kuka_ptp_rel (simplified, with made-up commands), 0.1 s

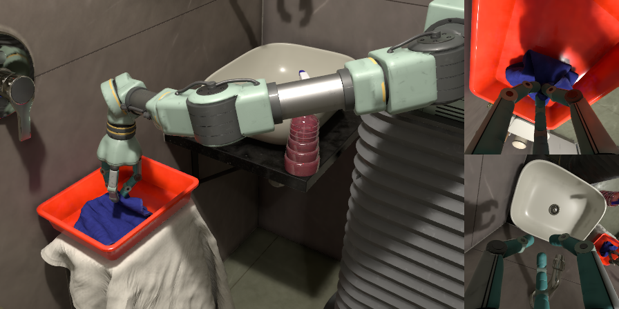R joints 123 19 -108 49 -111 133 70, 591 -198 1167, 0 0 -100, 0 100 0, 30, tips 0 -23 147, 20 12 147, -20 12 147. L joints 76 46 -87 57 103 -91 103, 603 467 773, 8 15 -99, -46 -87 -16, 6, tips 0 8 147, 12 -4 148, -9 -8 148. Torso joints 306. Camera -185 1056 1482, 52 -66 -54, -79 -61 -1

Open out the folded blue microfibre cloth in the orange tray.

R: GRIP(30.4)
L: PTP_REL {A1 -1.21, A2 -0.08, A3 0.60, A4 -2.70, A5 -0.96, A6 2.16, A7 -3.03}
L: GRIP(0.0)
